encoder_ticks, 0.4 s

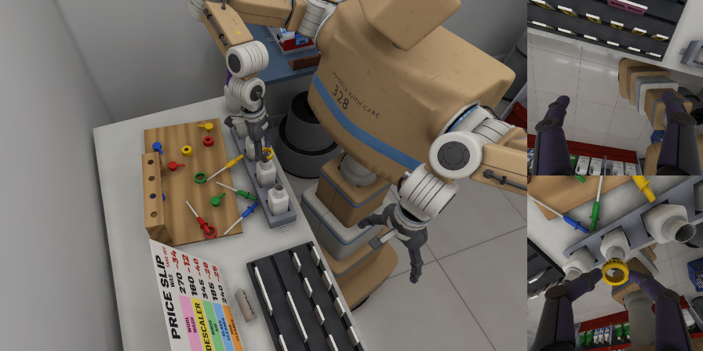R joints 113 25 -106 123 -63 20 -34, 286 -135 1026, -13 16 -98, -73 -69 -1, 33, tips 0 -25 145, 0 24 146. L joints 148 45 -121 132 -73 37 -98, 283 294 1136, 0 0 -100, 0 -100 0, 126, tips 0 75 146, 0 -74 147. Torso joints 563. Base. Camera 680 399 1876, -33 -46 -83, -81 59 0
3331,2337,837,3444,1329,2270,1661,33,0,-25,145,0,24,146,3733,2557,673,3554,1216,2467,935,126,0,75,146,0,-74,147,563,0,0,2048

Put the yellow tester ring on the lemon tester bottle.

3323,2337,831,3441,1331,2261,1654,18,0,-10,141,0,2,139,3733,2557,673,3553,1216,2467,935,126,0,75,146,0,-74,147,563,0,0,2048
